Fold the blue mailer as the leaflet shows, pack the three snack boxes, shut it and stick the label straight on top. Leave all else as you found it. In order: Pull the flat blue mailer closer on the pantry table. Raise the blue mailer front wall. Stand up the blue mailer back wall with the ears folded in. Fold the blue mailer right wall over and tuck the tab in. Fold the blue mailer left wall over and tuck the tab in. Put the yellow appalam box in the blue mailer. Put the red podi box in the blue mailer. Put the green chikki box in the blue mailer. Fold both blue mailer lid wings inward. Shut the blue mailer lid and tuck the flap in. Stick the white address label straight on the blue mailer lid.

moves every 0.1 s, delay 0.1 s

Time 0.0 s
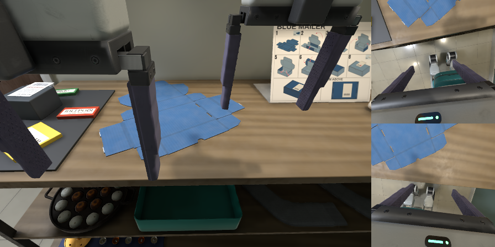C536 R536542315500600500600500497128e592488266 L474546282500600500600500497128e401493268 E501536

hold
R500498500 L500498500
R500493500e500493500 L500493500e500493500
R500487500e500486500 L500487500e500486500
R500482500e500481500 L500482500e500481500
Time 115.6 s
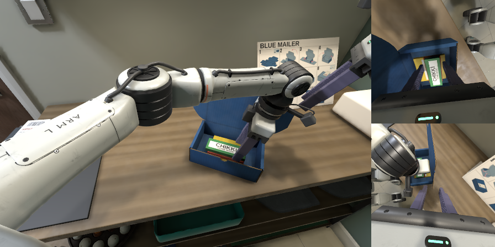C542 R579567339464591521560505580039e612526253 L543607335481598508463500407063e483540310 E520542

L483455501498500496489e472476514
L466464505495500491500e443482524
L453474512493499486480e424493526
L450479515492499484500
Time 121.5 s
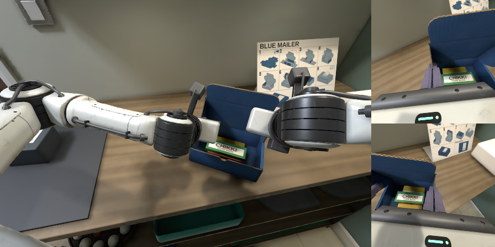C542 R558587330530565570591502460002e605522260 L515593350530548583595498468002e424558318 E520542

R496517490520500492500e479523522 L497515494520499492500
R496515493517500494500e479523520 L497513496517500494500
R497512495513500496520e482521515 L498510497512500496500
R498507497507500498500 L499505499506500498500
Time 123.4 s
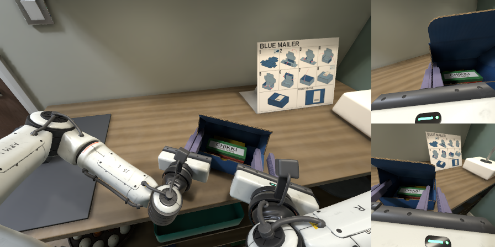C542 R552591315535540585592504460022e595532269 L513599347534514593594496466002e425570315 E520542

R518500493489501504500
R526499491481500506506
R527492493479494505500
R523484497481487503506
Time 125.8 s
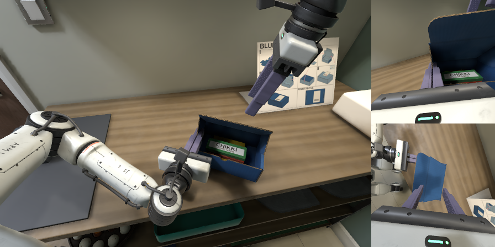C542 R543565337480597514536494593064e594509262 L513599347534514593594497466002e425570315 E520542

R500501499
R497508492
R495516485
R494521483
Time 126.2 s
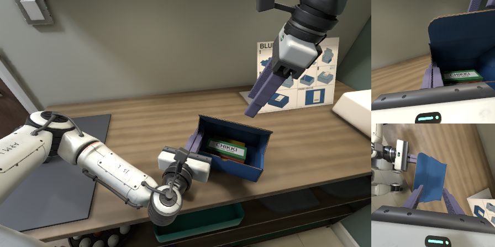C542 R542568334480597515536494593064e597510261 L513599347534514593594497466002e425570315 E520542

R494522484
R496526490e507505497
R498529495 L501500501
R501526502
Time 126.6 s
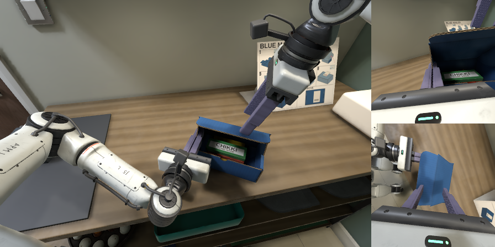C542 R540577329479597515536493593064e600512260 L513599347534513593594496466002e425570315 E520542

R503523507
R505519511
R505515512
R503508507
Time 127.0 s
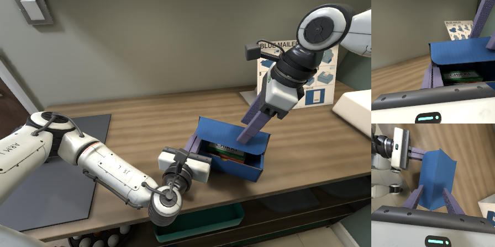C542 R541585332479597514536494593065e599517262 L513599347534513593594496466002e425570315 E520542

R500502500 L500500500499500501520
R499499497
R499498497
R500498499
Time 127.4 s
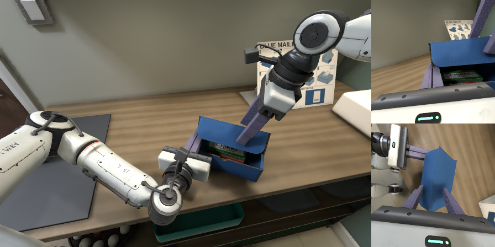C542 R541586331479597514536494593065e600517262 L513599347534514593594497466002e425570315 E520542

hold
R501500501
L499500497
L493497481501501501500
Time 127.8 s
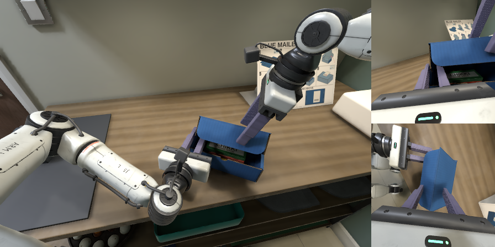C542 R541585331479597514536494593065e600516261 L513599347534514593594497466022e425570315 E520542

L486495465502503503500e496503497
L485495466501503503500
L487496478501502502500e492506495
L490499490e488508493
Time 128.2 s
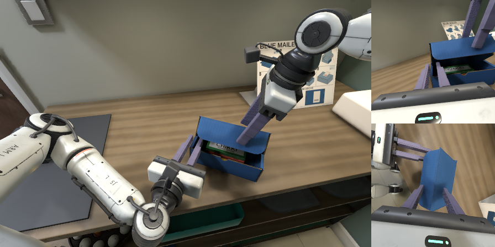C542 R541585331479597514536494593065e600516262 L509597335537514592593500463022e423571314 E520542

L489500500500499501503e487505493
L477500509500491500500e489507492
L468500517499486500500e487510490
L480499531489495503500e470488492
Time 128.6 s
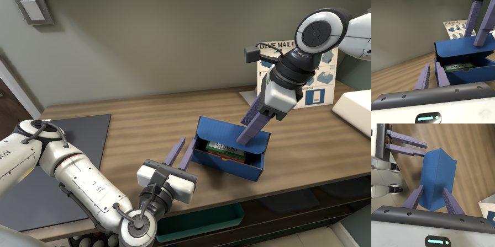C542 R541585331479597514536494593065e600516261 L502597334532514594595501468022e418574311 E520542

L498497544479507505489e454468491
L508495542476513504500e456458492
L511496534476515503500e468459494
L513496530476515503500e481462498
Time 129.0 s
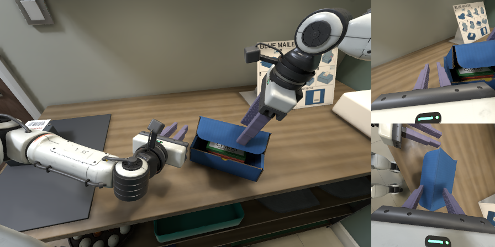C542 R541585331480597514536494593065e600516261 L498596351533539586593499464025e402564307 E520542

L516498529477515503487
L519500528477515503500
L523503526477514502494
L530506523479513502500
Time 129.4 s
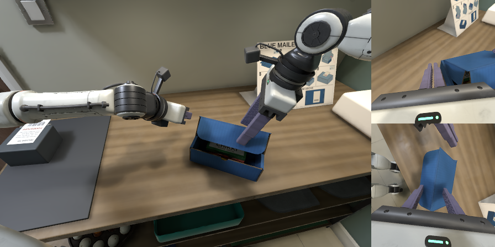C542 R541585331480597514536494593065e600516262 L504595364547567558584488447006e400550309 E520542

L534510521480512503500
L539513517482511503500
L543516512484510503500
L541519500487508502500
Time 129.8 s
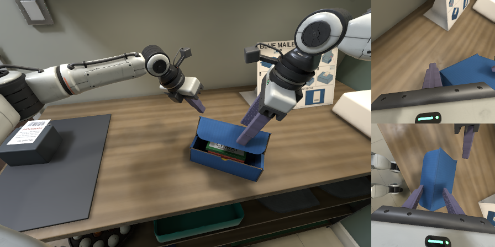C542 R541585331480597514536494593065e600516261 L519599373552581526574473438000e419548318 E520542

L536521488492505501500
L528520481495502501500
L523516477497501501500
L514511480499501501500
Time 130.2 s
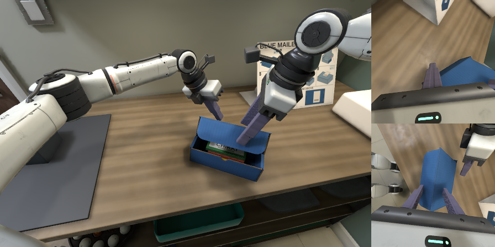C542 R541586331480597514536494593065e600516261 L536606370552585509569465436000e439551322 E520542

L503505488
L498501495
L498501498
hold
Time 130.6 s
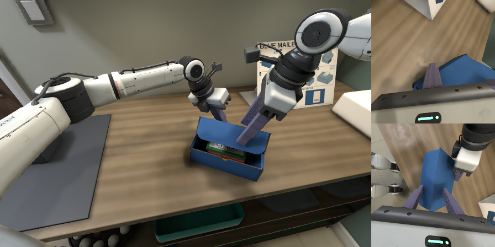C542 R541585331480597514536494593065e600516261 L539609364551586507568465436000e439553321 E520542

hold
hold
R500502501501500499490
R501506502501500496500
R501511502502501492486
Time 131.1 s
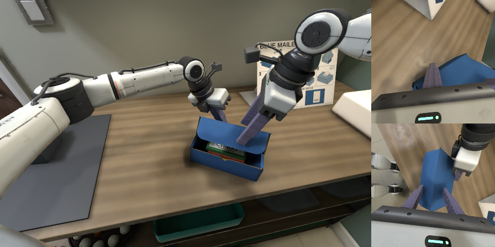C542 R541586331480597515536494593065e600516261 L539609364551586507568465436000e439553321 E520542

R501512502506501491500e493490500
R500511501511500493488e500488494
R500511498514500495496
R500511498515500496500
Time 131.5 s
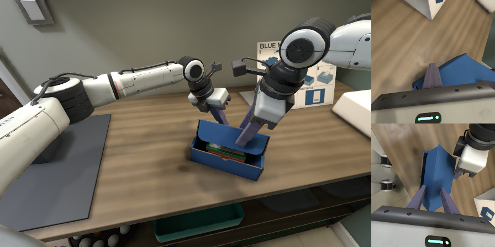C542 R541590331492596526536478591048e599511260 L539609364551586507568465436000e439553321 E520542

R499512497516499495500
R499514497516499495500
R498515496513499496500
R498513495508499497509
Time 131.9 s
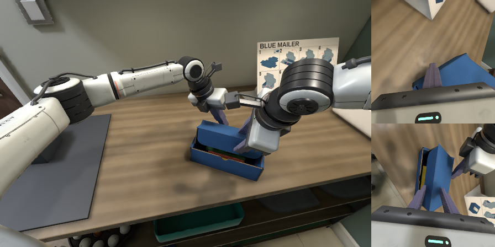C542 R540594330497589546533457584048e600509258 L539609364551586507568465436000e439553321 E520542

R498509495499500500500e497499502
R498505494489500503516
R498502494481501506500
R498501494478501507503
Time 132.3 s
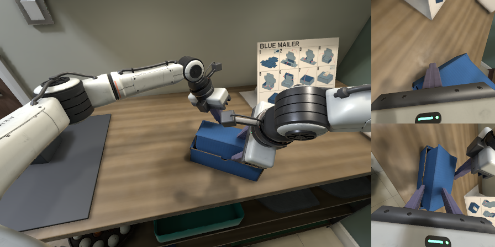C542 R540598327498589546533457584064e599509258 L539609364551586507568465436000e439553321 E520542

R497506492480500507500
R496510493484499506500
R497512494487500505500
R498512496490500504500
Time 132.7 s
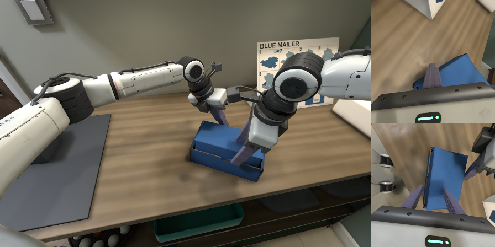C542 R539600325489597520536486592068e599515262 L539609363551586507568465436000e439553321 E520542

R499512498493500503500
R499511499494500502500
R499507499
hold
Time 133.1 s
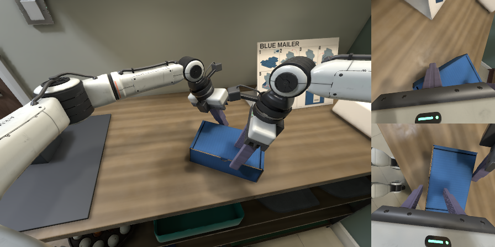C542 R538604324484598508537498593067e598521265 L539609364551586507568465436000e439553321 E520542

hold
R499494499e499495499 L499489504
R499485499499499501490e499491497 L497478509499500500510
R501473500e500487495 L493469514500500500508
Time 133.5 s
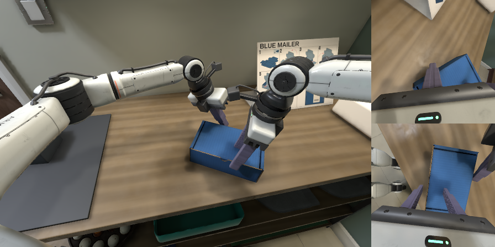C542 R538604324484599507537499593067e597520264 L538608364551586507568465436000e439552321 E520542

R505467500500500500479 L489469516501502501509
R514467499 L480487515505511509500
R523472498499500499487 L473510511510521517511
R531477498499500498500 L472519508512526520500
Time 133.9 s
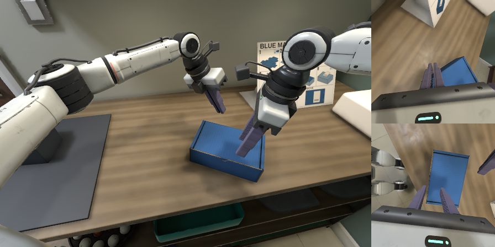C542 R542589324484599507536499593036e600513260 L531598371544590506563474427006e443545322 E520542

R534481497499500498488 L473519505512527520507
R536485497499500498500e512494486 L473518505512527521500e509491500
R537488498499500498488e511495487 L472516506512527521504
R538491497499500498500e511498488 L471513507512527521500
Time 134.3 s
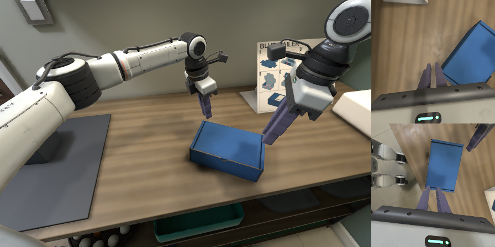C542 R555582323487599506536499593021e605512255 L521605373521597510535502406013e446542322 E520542

R539493497499500498491 L469512509511527521505
R540494497499500497500 L467510510508526522500
R538496497499500497500 L467508510505526523505
R532499498499500498500 L469506510502526525500
